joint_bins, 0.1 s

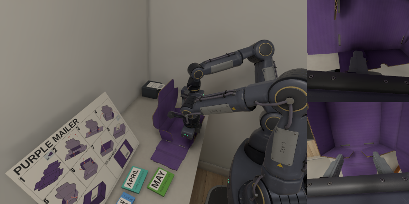R joints 3 25 27 94 -32 74 -56, 453 -142 79, 1 0 -100, 100 2 1, 67. L joints -61 27 -47 110 22 53 5, 389 35 49, 1 -31 -95, 2 -95 31, 0. Torso joints 352. Base. Camera 261 641 628, 40 -74 -54, -88 -48 0

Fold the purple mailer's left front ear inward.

128 128 128 128 128 128 128 159 128 128 128 128 128 128 128 0 128 128 128 128
